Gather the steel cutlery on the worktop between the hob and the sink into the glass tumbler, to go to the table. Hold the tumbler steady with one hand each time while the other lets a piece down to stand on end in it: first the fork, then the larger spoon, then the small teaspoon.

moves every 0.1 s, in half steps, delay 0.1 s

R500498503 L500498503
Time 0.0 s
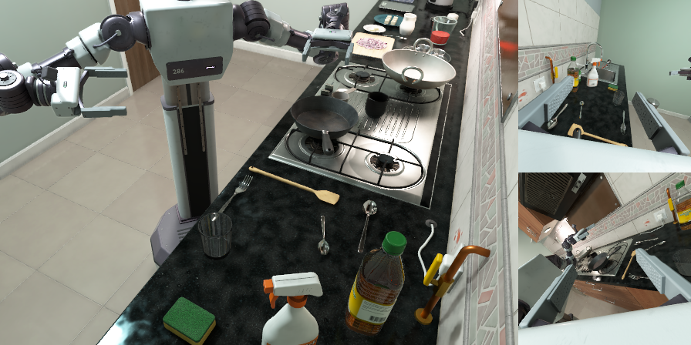C541 R428604445598507520517535408104e329629482 L549601490472507404404507528104e569638603

R500494503 L500492503
R500480503e502482499 L500480503e502480499
R500466503e500464500 L498466501e498466501
R498462504e498458501 L498462504e497462500
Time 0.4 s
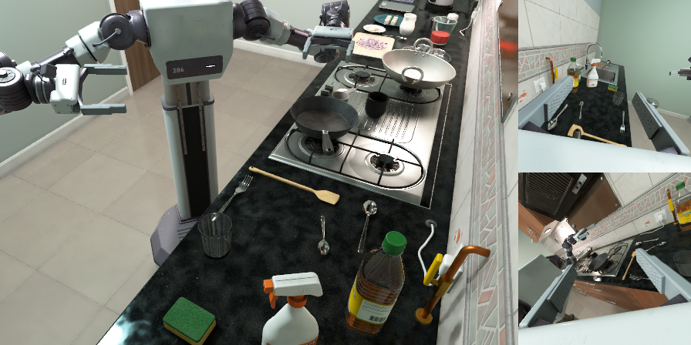C541 R428601445598507520517536408104e329628481 L550598489472507404404507528104e570637603

R498472504e500470500 L498472504e498472501
L500486503
hold
hold
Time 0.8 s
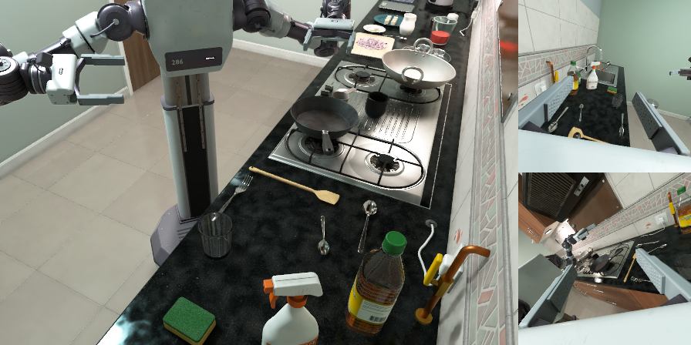C541 R428597445598507520517535408104e329622482 L549593490472507404404507528104e569631603

hold
hold
R511516492497504502500 L502514486504502499500
R523534477494508505500 L504528469508502497500
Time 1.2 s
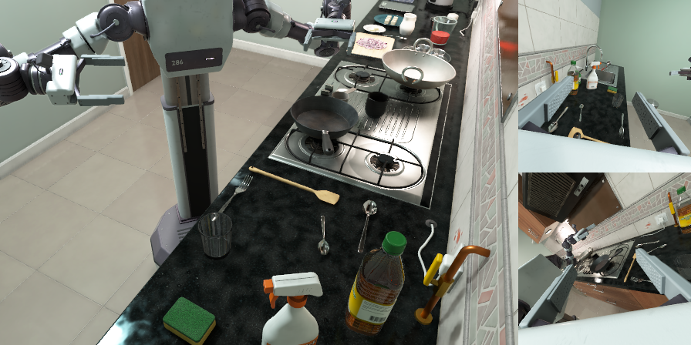C541 R429598444598508519515535408104e329622481 L550594489472508404405506529104e570630602

R518528481495508504500 L505522474508500497500e516490478
R507510492 L503508490e508512471
Le503526468
Le501528469
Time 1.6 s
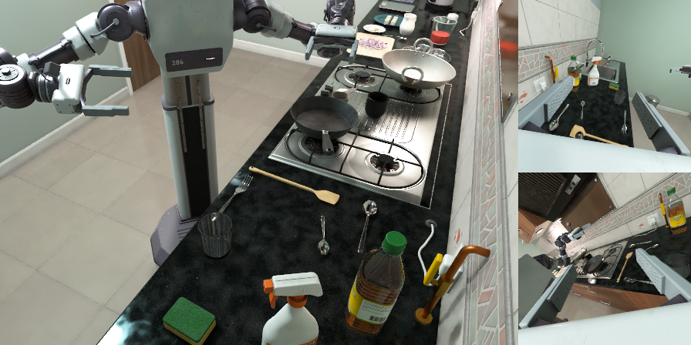C541 R432602441598509516512533406104e330622481 L551597484472512405405507529104e572630599

L498498504e502524466
R511518489497504502500 L505514484504502499460e509508466
R533552465492512509500 L514538449512504496460
R552578446489518511500 L518556421518504494460
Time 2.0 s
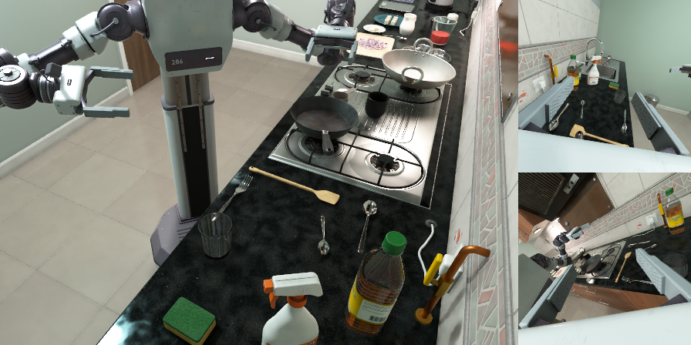C541 R433605440598511513509532406104e330622480 L551599482471514405405507530098e573635592

R556586442487522513500 L512564413520504493460
R553584444487522513500 L496564420520502493460
R548578451487520513500 L481562432518502494460e530456444
R546576452487520513500 L467558440517502492460e521488426
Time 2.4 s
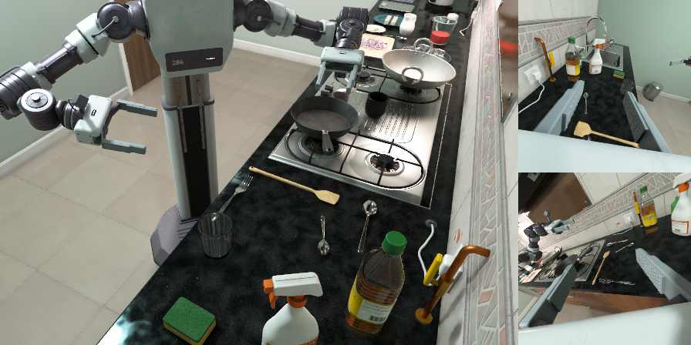C541 R445622427598520498493524403104e336627476 L552613464469529409406507534063e581622585

R550580447487522513500 L448562442518502494468e514504406
R553584442485522514500 L436566443520502493500e505516395
R552584443485522514500 L428566449520504493500
R554586446485522514500 L422564457520506493500
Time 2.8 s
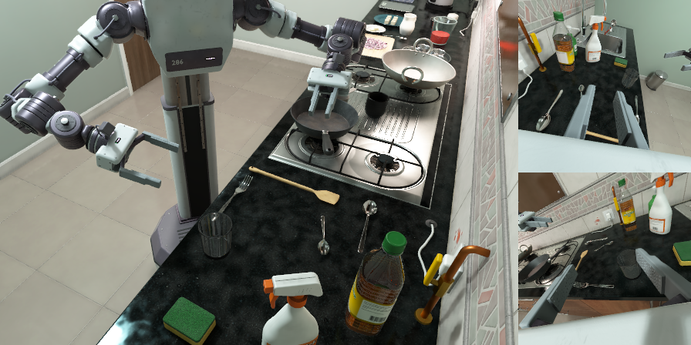C541 R456639416594528481477513403104e345636471 L541627452469542415407507537027e584621567

R552582450487522513500 L418564465520504493500
R551576458487520510500 L414564473520504493500
R541560471490514507500 L411564480520504493500e474508399
R528540484495508504500 L413566488521504491500e479486410
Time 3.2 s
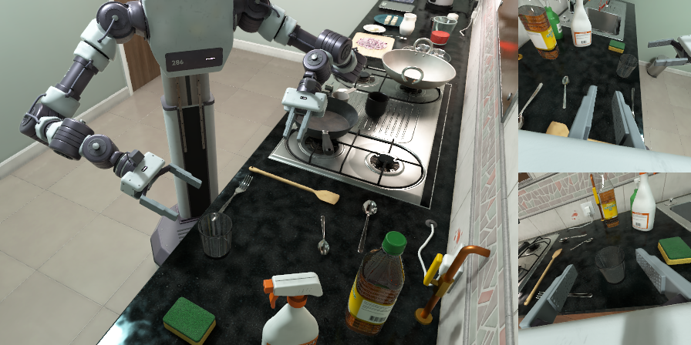C541 R468658405588534466463501407104e359647469 L522642444469557424409506541026e578628540

R512518493 L410566498522504493500e480474415
L412566507522504493500e481466419
L414570516524504492500e473466415
L418574515524506492500e462464414
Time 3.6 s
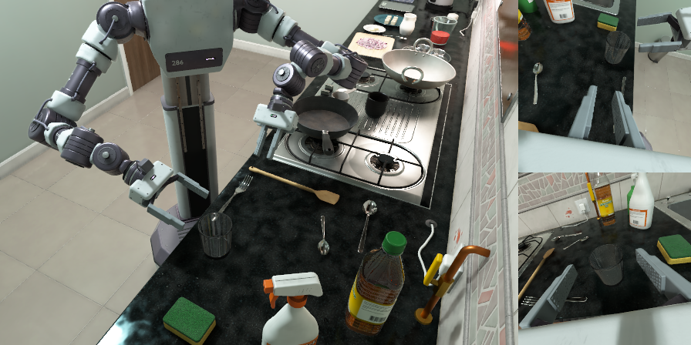C541 R469660404587534464461500408104e361649469 L506655443470568433410504544026e575623526

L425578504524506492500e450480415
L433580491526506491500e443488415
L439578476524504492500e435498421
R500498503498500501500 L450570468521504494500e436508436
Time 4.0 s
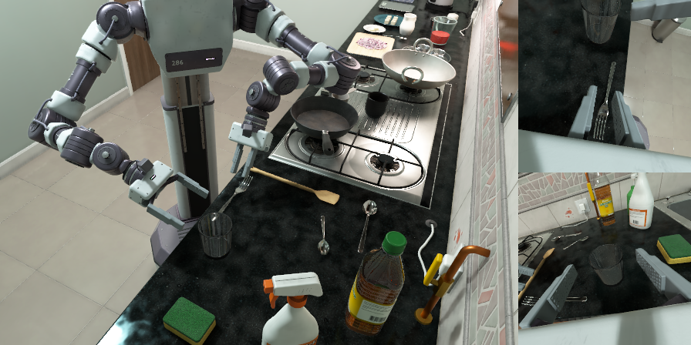C541 R469660404587534464461500408104e361649469 L491672442473581447412502548026e565618508

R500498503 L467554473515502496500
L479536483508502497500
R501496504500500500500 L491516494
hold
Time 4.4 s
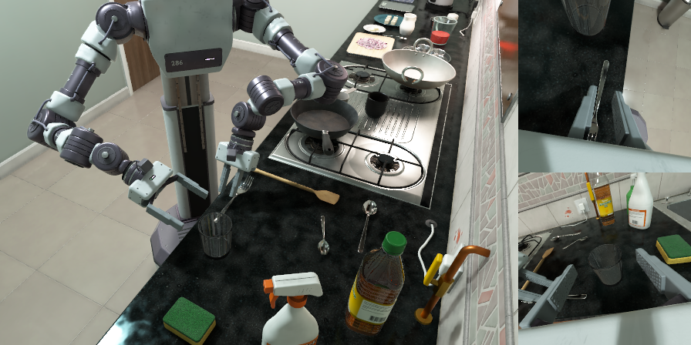C541 R469660404587534464461500408104e361649469 L484682437475586456413500550026e555620498

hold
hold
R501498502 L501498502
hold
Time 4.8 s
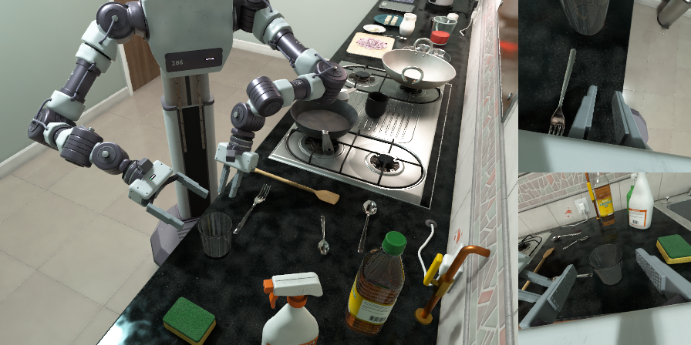C541 R469660404587534464461500408104e361649469 L484682437475586455413500550026e554621498

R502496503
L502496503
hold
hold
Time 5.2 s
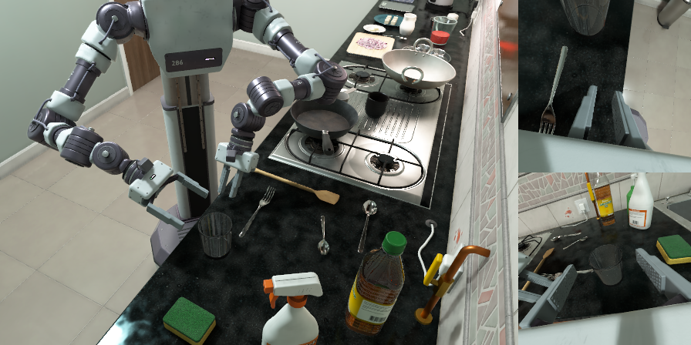C541 R469660404587534464461500408104e361649469 L484682437475586455413500550026e554621498

hold
R514518499 L512500493
R528538494 L529504483500498500500
R544560489 L547506469500496500500
R555570483 L556508462498496501500
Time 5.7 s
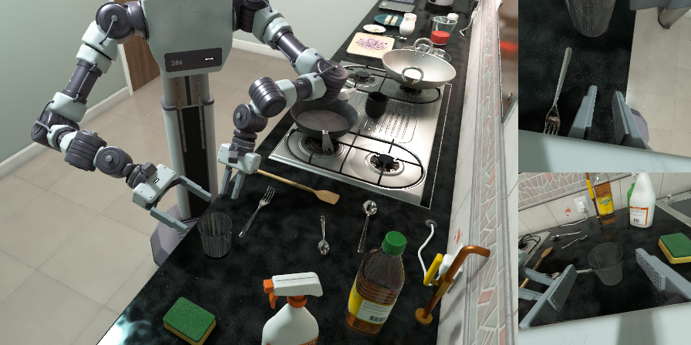C541 R472664403587534464461500408104e364651469 L486683435475586455413500549026e555621499

R555564483 L560510457498496501500
R546550485 L558516458500494500495
R536534488 L540526464
R526526491500502500460 L522534473
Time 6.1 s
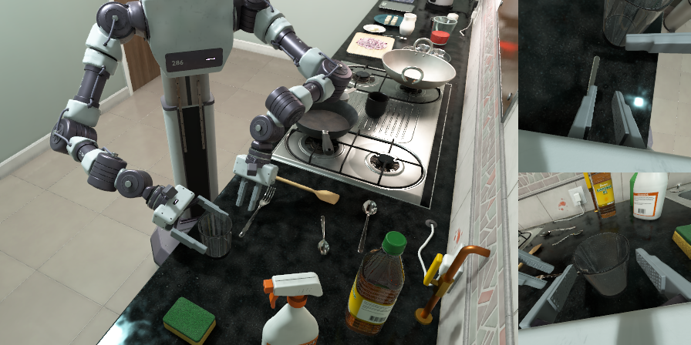C541 R483677399587534464462500408104e375656468 L498685426476586454411500546026e558621501

R512512496500502500460 L509532486499498498500
R504502502500500500460 L501524494
R500496503500500500460 L497512500
R500498503500500500460
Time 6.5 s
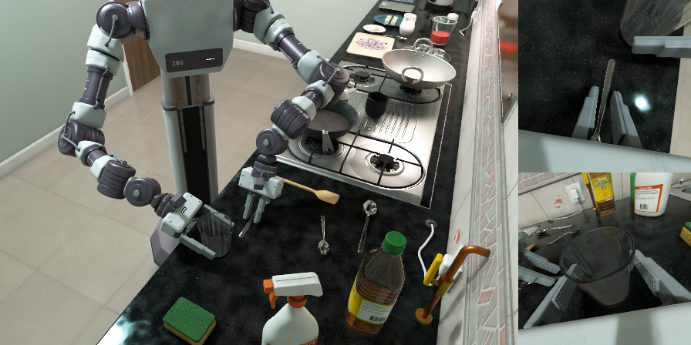C541 R486681398587534463461500408087e379657468 L501692421477586454411500545021e556624501

R500498503500500500460
R500498503500500500490 L500498503500500500479
R500498503500500500490
R500498503500500500490
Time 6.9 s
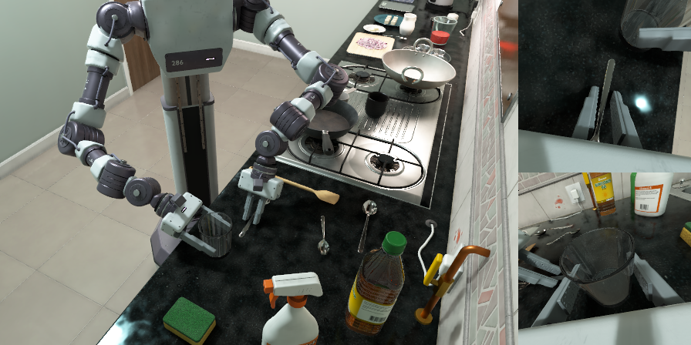C541 R486681398587534463461500408077e379657468 L501693421477586454411500545019e556624501

hold
hold
hold
hold
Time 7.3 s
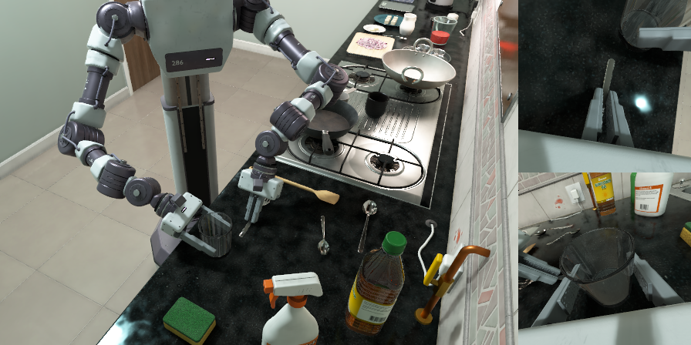C541 R486681398587534463461500408076e379657468 L501693421477586454411500545008e556624501

hold
hold
hold
R498500504
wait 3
L494474499495502504500
L489444496492504509500
L483414491484508515500
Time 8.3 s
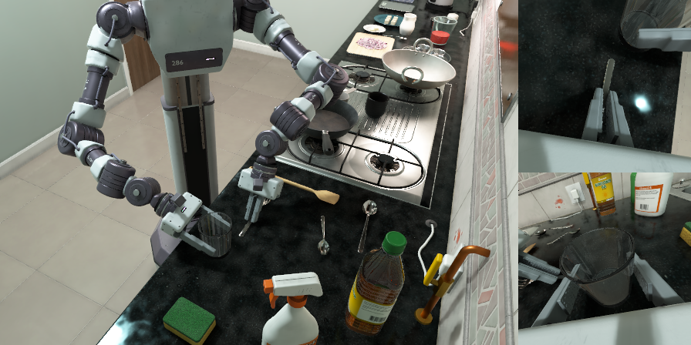C541 R486681398587534463461500408076e379657468 L500689421475584452411500546008e558623502

L476398488477510520500
L473392481474512522500
L469392473473512523500
L469400466471512525500
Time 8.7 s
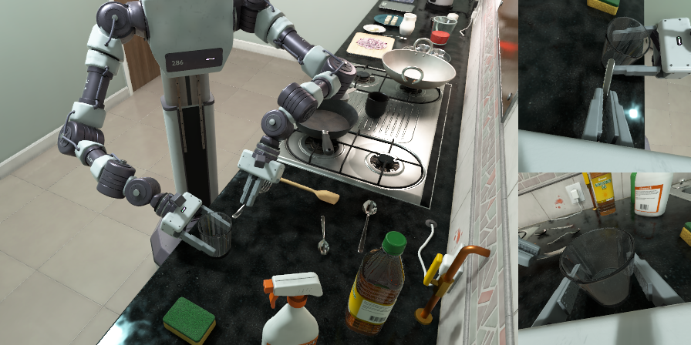C541 R486681398587534463461500408076e379657468 L496672418463574444414496551008e562620505

L471410462471512525500
L473422458473514523500
L472430456473514523500
L474436457471512525500
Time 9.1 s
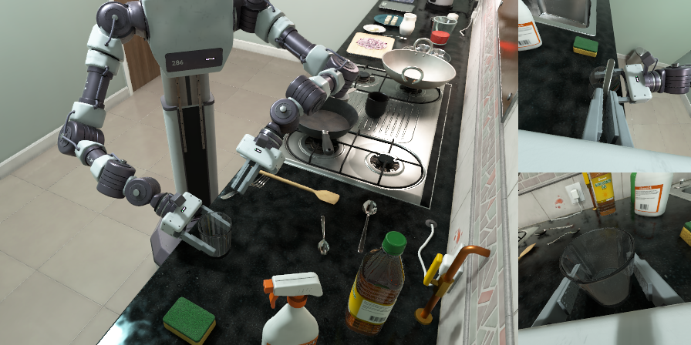C541 R486681398587534463461500408076e379657468 L490653410446554435420493560008e563620507

L474442459471510525500
L474446462473512523500
L472450466473512523500
L470456470473512523500
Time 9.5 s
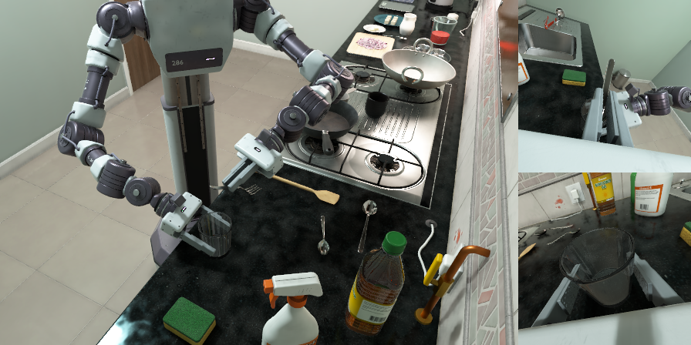C541 R486681398587534463461500408076e379657468 L485640400433530432428492569008e560625506

L466462476473512523500
L465468481471512525500
L463474485471510525500
L464482490473510523500
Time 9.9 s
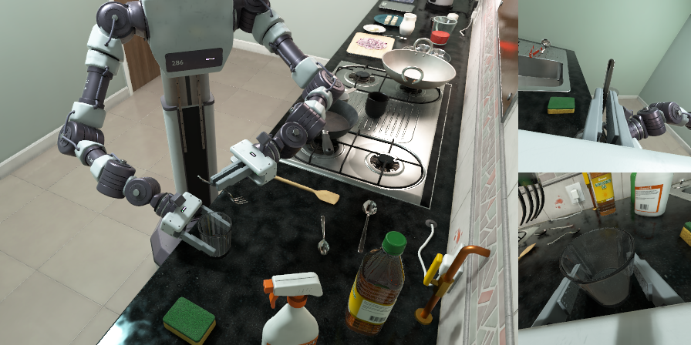C541 R486681398587534463461500408076e379657468 L478632395424504436435495576008e552631502

L465488494476510521500
L469494496481508517500
L472498496487506513500
L483498498
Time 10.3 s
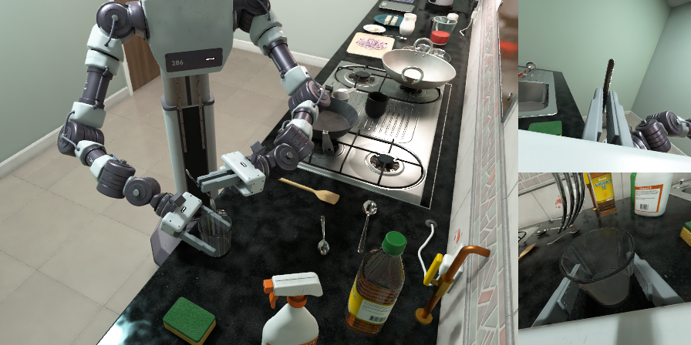C541 R486681398587534463461500408076e379657468 L470630392420480443442500581008e540638498

hold
hold
hold
L502518503
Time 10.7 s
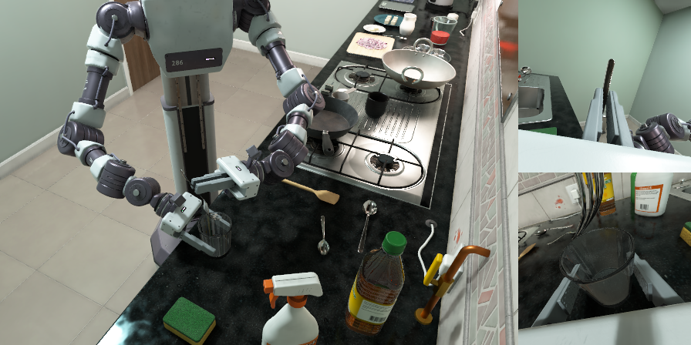C541 R486681398587534463461500408076e379657468 L469630392420478444442500582008e540638497

L502542503
L505566504
L505576504
L506576505
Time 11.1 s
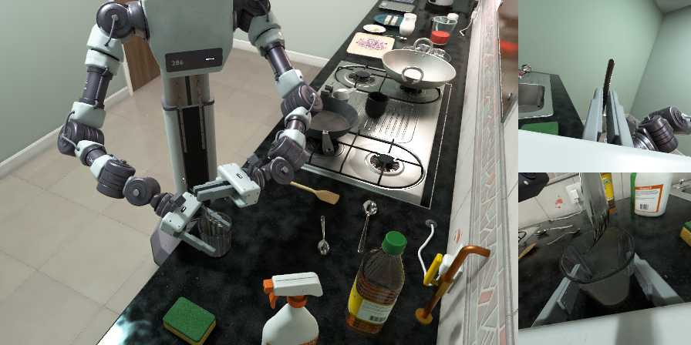C541 R486681398587534463461500408076e379657468 L469638392420478444443500582008e538640497

L505566504
L504552505
L501532504500500500518
L504526505
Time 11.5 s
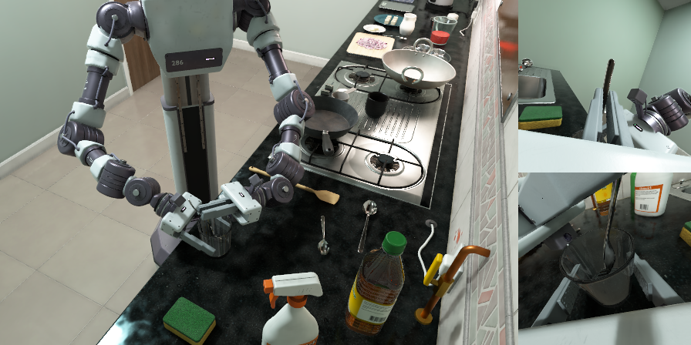C541 R486681398586534463461500408076e379657468 L470651392420479444443501582008e532643496

L505526504500500503500
L505524504
hold
R502500503
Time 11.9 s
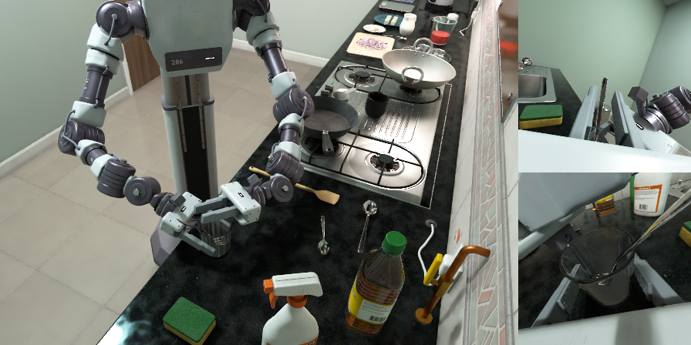C541 R486681398586534463460500408076e379657468 L470654392420482444442501582026e533643496

hold
hold
hold
hold
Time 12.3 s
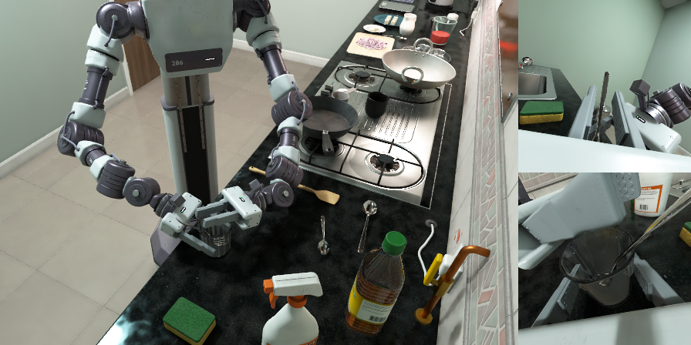C541 R486681398587534463461500408076e379657468 L471655392420478444443500582026e531644497

hold
L521492517502498499500
L546486530506496495500
L578488539514492489500
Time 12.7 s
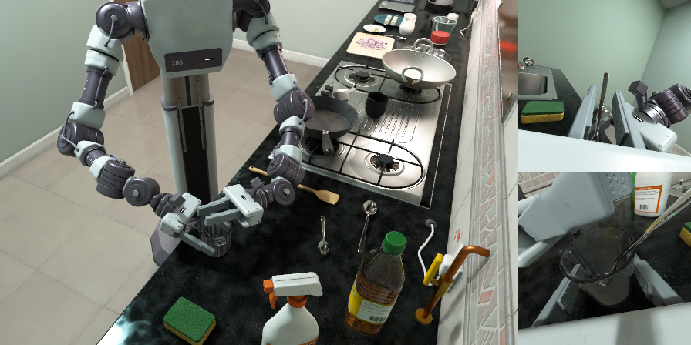C541 R486681398587534464461500408076e379657468 L473654394420479443442500581026e533645498

L596494540522490483500
L605504535527488479500
L609508530530486477500
L605516525530486477500
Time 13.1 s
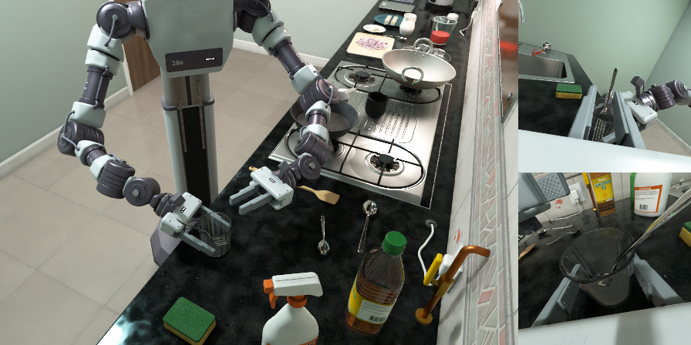C541 R486681398587534463461500408076e379657468 L493654401424499435435494576026e553641510

L604518521527486477500
L607522521530484477500
L607522521530484477500
L609522520530486477500
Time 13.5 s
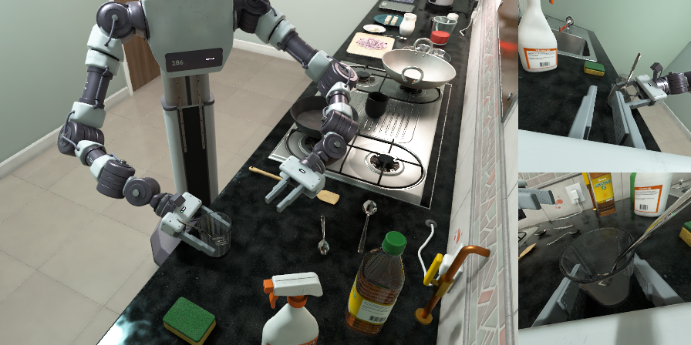C541 R486681398587534463461500408076e379657468 L516658405434526429425491566026e567630519

L607522521530486477500
L607522521530486477500
L608522523529486475500
L608522523529486475500
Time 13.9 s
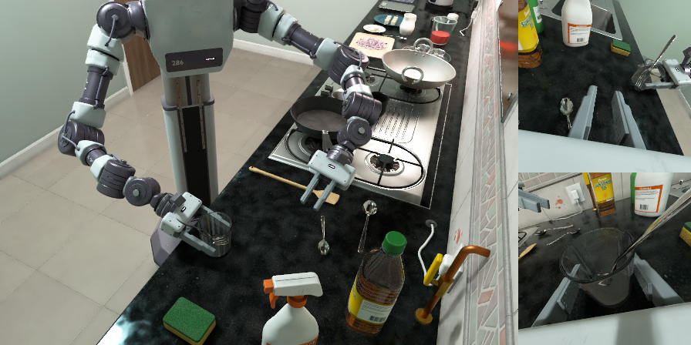C541 R486681398587534463461500408076e379657468 L539663409448551432418490556026e574619521

L608522523530484477500
L607526521530484477500
L605534518530486477500
L598548513530486477500
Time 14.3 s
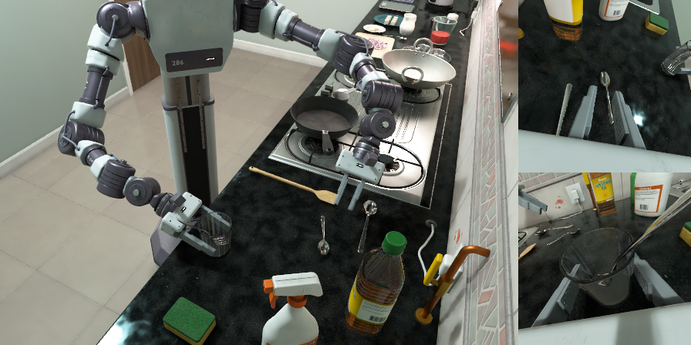C541 R486681398587534463461500408076e379657468 L562669413465572440411494545026e575608518

L586558507527486477500
L558556501519490483500
L533546497511494489500
L512524496
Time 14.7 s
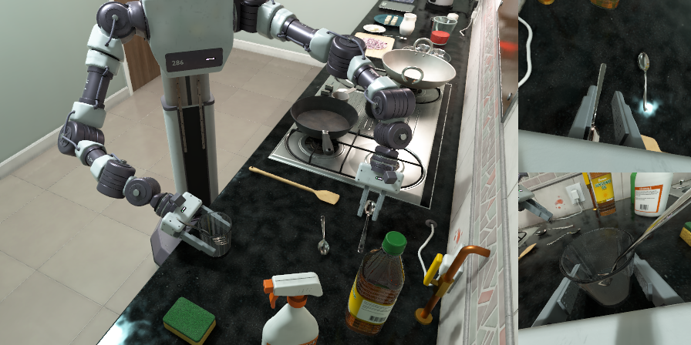C541 R486681398587534463461500408076e379657468 L578680414480585451407499536026e566604505

L500508500
hold
hold
hold
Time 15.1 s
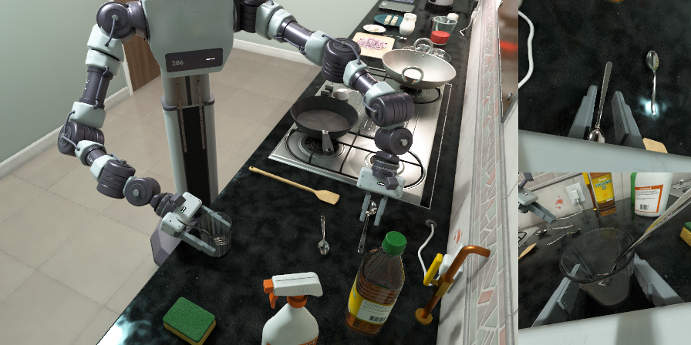C541 R486681398587534463461500408076e379657468 L580682413481586452407500536026e562605501

hold
L492498506
L489498506
hold
hold
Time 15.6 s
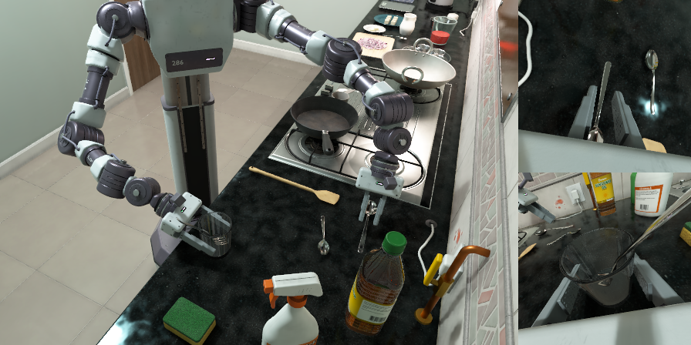C541 R486681398587534463461500408076e379657468 L579682414481586452407500536026e563605501

hold
L494512499
L492528496500498500495
L490540493e451528459
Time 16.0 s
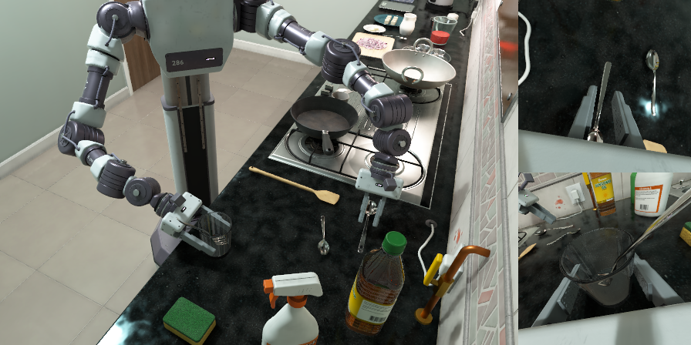C541 R486681398587534463461500408076e379657468 L578684413481586452407500536026e562605501

Re512502499 L490540493e444532457
L491532494
L493520498
L495508504
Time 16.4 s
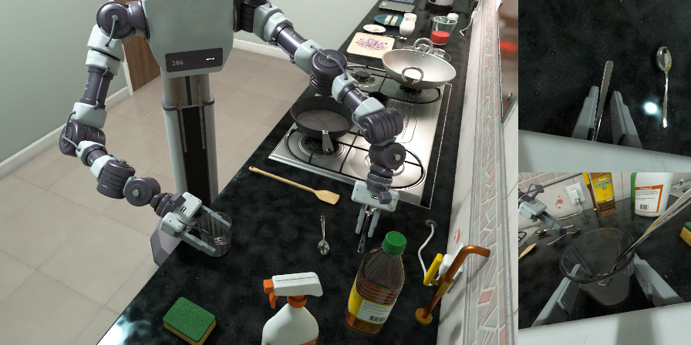C541 R486681398587534463461500408076e379658469 L577692410482586452406500535021e551612493

L495502506
hold
L495500506500500500479
hold
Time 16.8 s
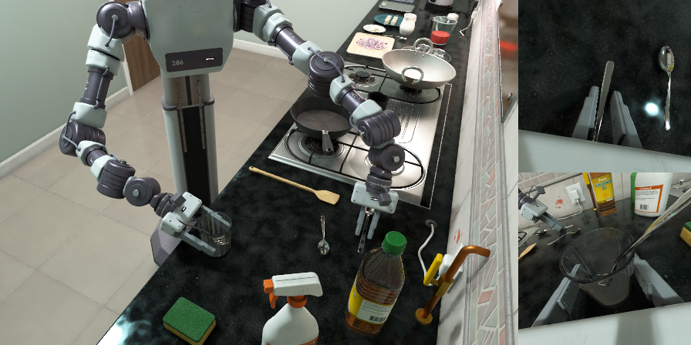C541 R486681398587534463461500408076e379658469 L577693410482585452406500535021e551612493

hold
hold
hold
hold
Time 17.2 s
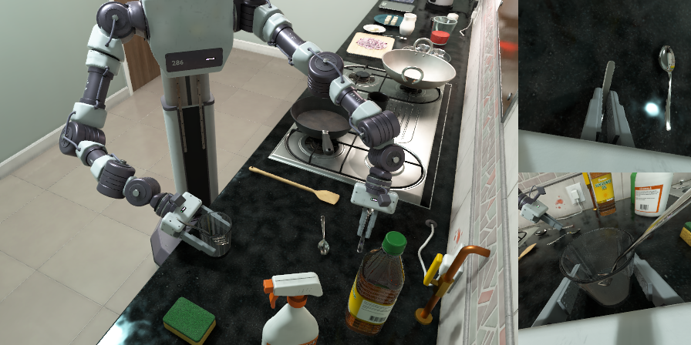C541 R486681398587534463461500408076e379658469 L577693410481586452406500535010e551612493

hold
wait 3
L497494510
hold
hold
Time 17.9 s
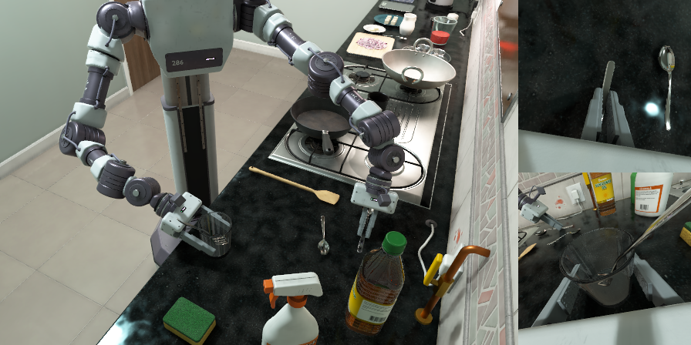C541 R486681398587534463461500408076e379658469 L577693410482586452406500535009e552612493

hold
L484474502498500501500e523484513
L472448499495502504500e546472530
L456422498489506508500e560476549
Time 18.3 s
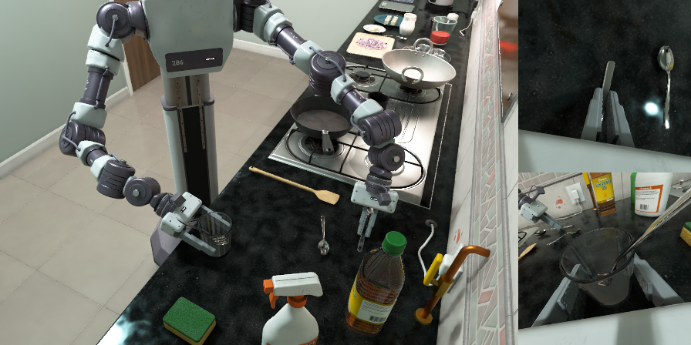C541 R486681398587534464461500408076e379658469 L576690409481585451406500535009e557609497

L439410496483510513500e558484553
L423408488479512516500e544492547
L411416482479514519500
L401430480479514519500
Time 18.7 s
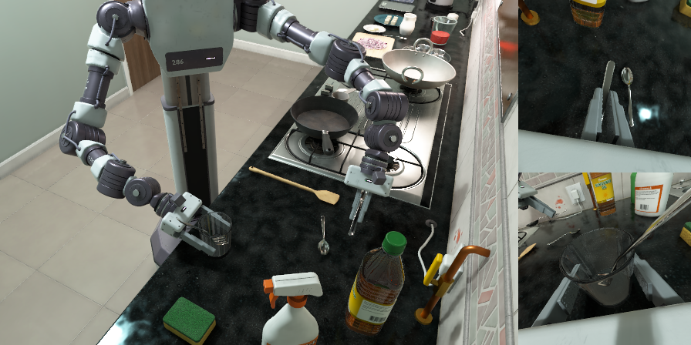C541 R486681398587534463461500408076e379657469 L566674408472578443409497540009e567607507

L396436476476514518500
L392442477476514518500
L390444478476514521500
L390446481476514521500
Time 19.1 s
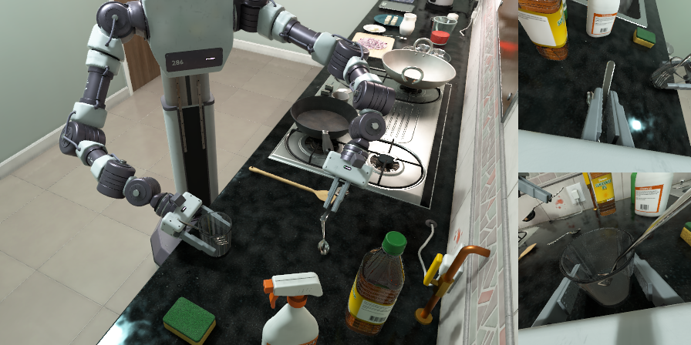C541 R486681398587534463461500408076e379658469 L545660403458564436414493550009e570610511

L391446483475514519500
L392444484473514521500
L393446486473514521500
L391444485473516521500
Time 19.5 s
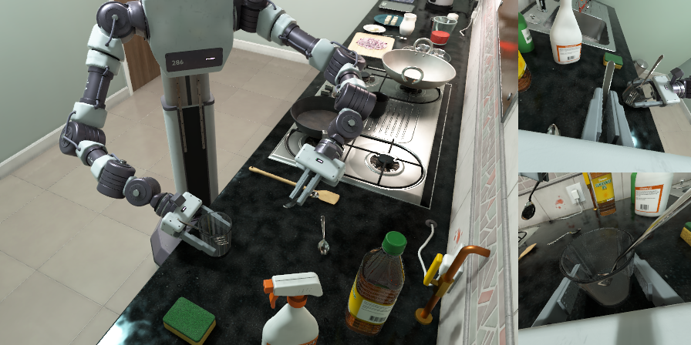C541 R486681398587534463461500408076e379658469 L520648398441541430421491561009e567619511

L391444485473516521500
L394446490471516522500
L396448492471516522500
L398452492471514522500
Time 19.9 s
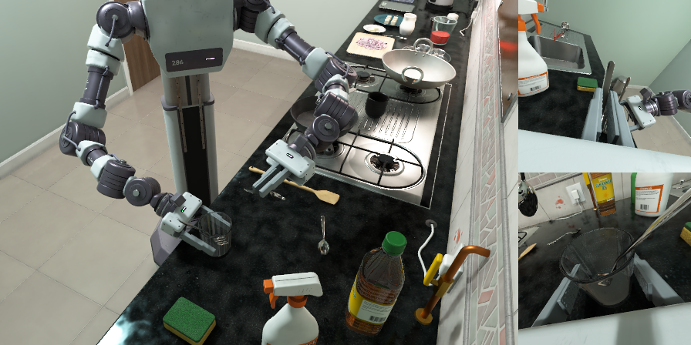C541 R486681398587534464461500408076e379658469 L500638396430521432429492570009e562624507

L398458492471514522500
L404474496473514521500
L410488498475514519500
L428502497481512515500
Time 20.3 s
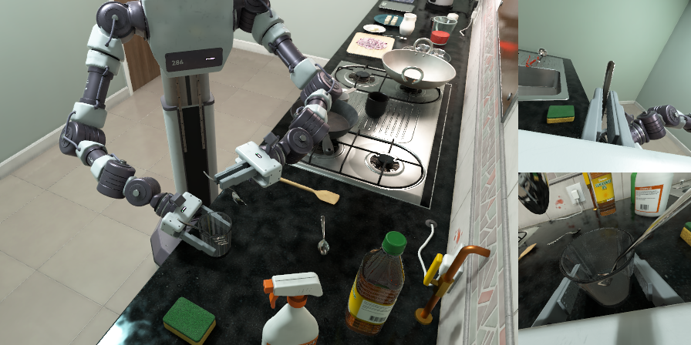C541 R486681398587534464461500408076e380658469 L479630394422496438438497578009e551632501

L449510496487506510500
L476506498
L491502502
hold
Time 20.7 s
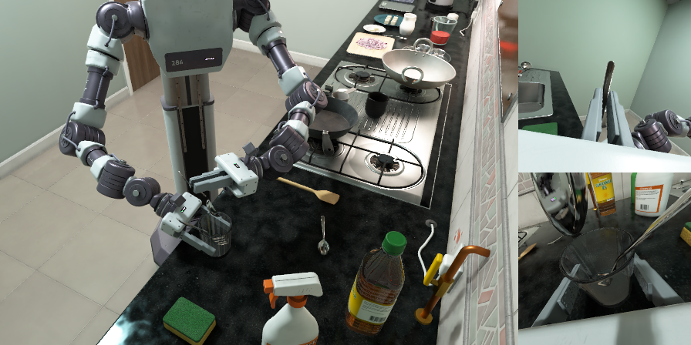C541 R486681398587534464461500408076e380658469 L467631392419484443443500582009e541637497

hold
L502498503
hold
L504498502
L504500499
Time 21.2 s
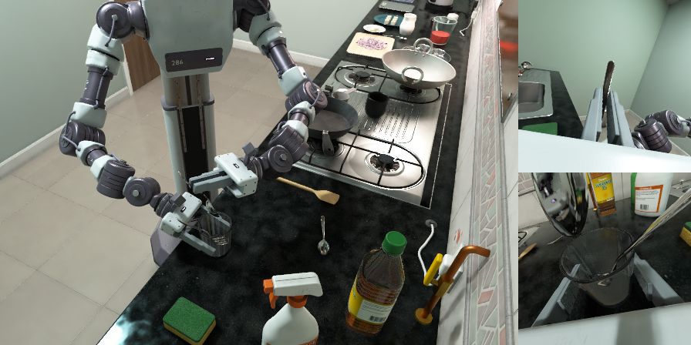C541 R486681398587534464461500408076e379658469 L467631393419484443443500582009e541637497

L506500498
hold
hold
hold
L501518504
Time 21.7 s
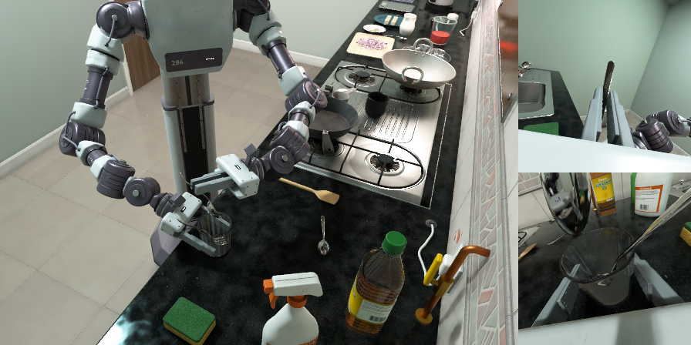C541 R486681398587534464461500408076e379658469 L468631392419484443443500582009e541637497

L502540506
L502564509
L502574509
L500572507
